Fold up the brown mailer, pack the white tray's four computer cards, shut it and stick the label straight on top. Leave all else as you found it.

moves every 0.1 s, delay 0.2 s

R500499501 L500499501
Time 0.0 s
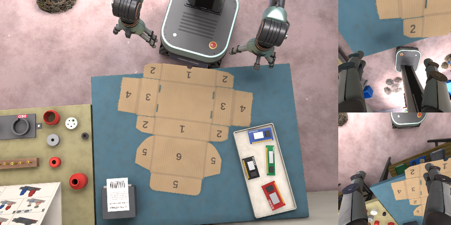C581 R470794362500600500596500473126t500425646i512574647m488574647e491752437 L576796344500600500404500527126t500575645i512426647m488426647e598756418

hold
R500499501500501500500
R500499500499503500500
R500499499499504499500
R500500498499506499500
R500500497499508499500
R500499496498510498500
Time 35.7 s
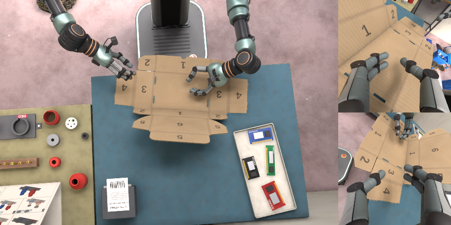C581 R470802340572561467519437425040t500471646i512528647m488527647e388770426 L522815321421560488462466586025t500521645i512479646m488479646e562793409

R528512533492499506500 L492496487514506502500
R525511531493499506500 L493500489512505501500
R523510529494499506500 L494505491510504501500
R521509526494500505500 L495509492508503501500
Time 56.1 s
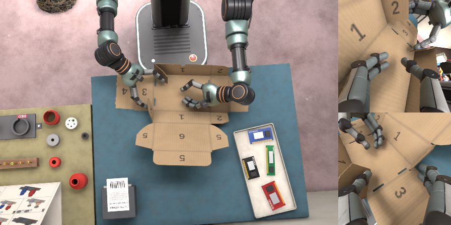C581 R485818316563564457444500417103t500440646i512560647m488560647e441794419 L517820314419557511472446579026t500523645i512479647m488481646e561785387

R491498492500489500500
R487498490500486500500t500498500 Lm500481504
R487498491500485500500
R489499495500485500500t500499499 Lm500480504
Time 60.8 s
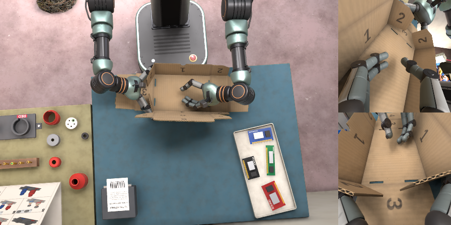C581 R490824317580560498497500400126t500398625i512605627m488602629e438792397 L517819314419558511472446579027t500523645i512479647m488478647e561785387

hold
Rt500503503m500497502
R502500501t500511510i500499501m500488508
R501499501t500509508m500487508 Lm500469503
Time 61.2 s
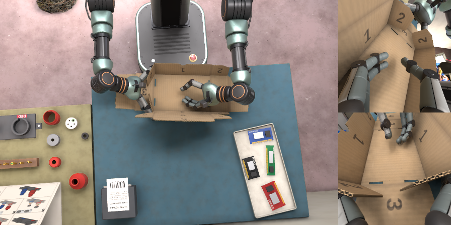C581 R490824317580560497497500400126t500399626i512602629m488600630e438792398 L517819314419558511472446579027t500523645i512479647m488478647e561785387

R500499501t500498498m500488507
R500498500m500491506
R500498500500500500500
R499497501m500495503
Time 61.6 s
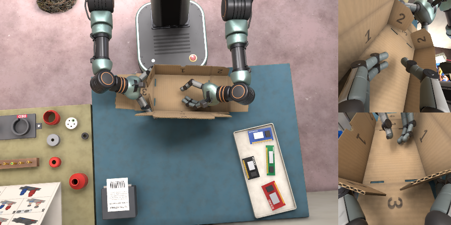C581 R490824317580560499498501400126t500399627i512603628m488587639e438792397 L517819314419557511472445579027t500523645i512479647m488479647e561785387

R498497501t500504503i500497502m500497501 Lm500468503
R498497501t500506504i500496503m500496501
R498497500t500506504i500496503m500496502
Rt500505504i500496503m500494503
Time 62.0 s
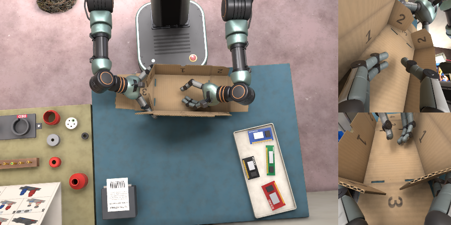C581 R489823318580560499498501400126t500403629i512600630m488585640e437792397 L517819314419557511472445579027t500523645i512479647m488479647e561785387

R499498500t500504503i500496503
Rt500505503i500496503m500493503
Rt500505504i500496503m500492504
Rt500505504m500491504
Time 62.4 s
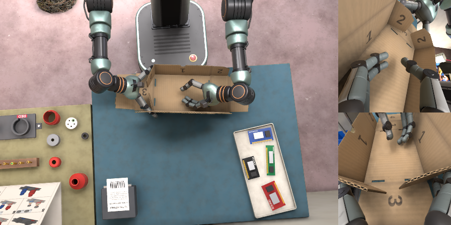C581 R489823318580560499498501400126t500406631i512597632m488584640e436792397 L517819314419557511472445579027t500523645i512479647m488478647e561785387

Rt500505504m500491505
R500500501t500507504i500497502m500489505
Rt500507504i500494504m500488505 Lm500467502
Rt500507504i500493504m500487505
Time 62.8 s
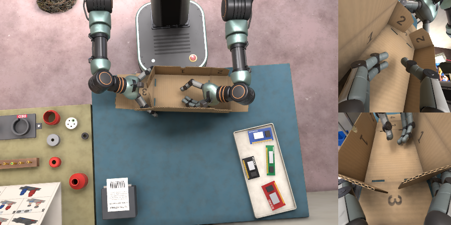C581 R488822318580560499498501400126t500409634i512594634m488582642e436792397 L517819314419557511472445579027t500523645i512479647m488478647e561785387

Ri500494504m500486506
Rt500509505i500492503m500482507
Rt500509505i500492503m500482507
Rt500510505i500492503m500481507 Lm500467503
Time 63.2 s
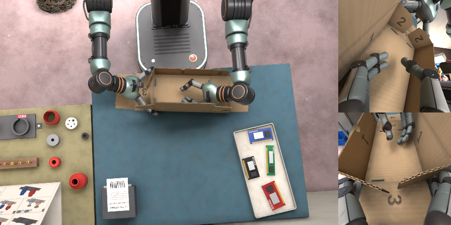C581 R488822317580560499498501400126t500412636i512588638m488580643e436792397 L517819314419557511472445579027t500523645i512479647m488479646e561785387

Rt500509505m500480507
Rt500509505m500479507
Ri500496502
Rm500479507 L501507503t500506500i500494500m500460501
Rt500510505i500496502m500478507 L506498502t500514500i500485500m500450497
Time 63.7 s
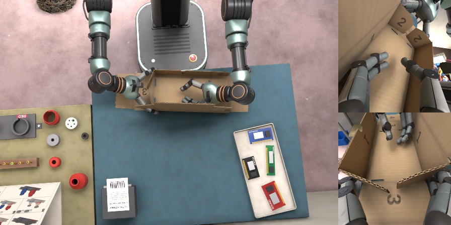C581 R488822317580560499498501400126t500414638i512583640m488578644e436792397 L517820314419558511472446579027t500523645i512479647m488479646e561786387

Ri500496502 L515487501t500522500i500478500m500439491
Ri500496502 L531478497t500526500i500474500m500433483
Rm500478507 L543474497t500526500i500473500m500440479
L550472496t500528499i500474499m500452476
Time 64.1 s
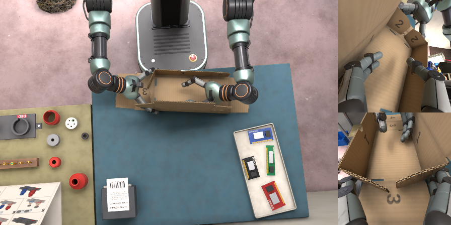C581 R488822317580560498497501400126t500414638i512581640m488578644e436792397 L522814315419557512472445578077t500544646i512459647m488439645e565786387

Ri500496502 L548472497498502501500t500521500i500474498m500473483
Ri500496502m500476508 L546480499492505500500t500512500i500485499m500486491
Rt500496500i500506498m500514495 L543491502487507499500i500492500m500514511
Rt500495500i500503501m500523491 L537501504484509499500t500503499m500528519
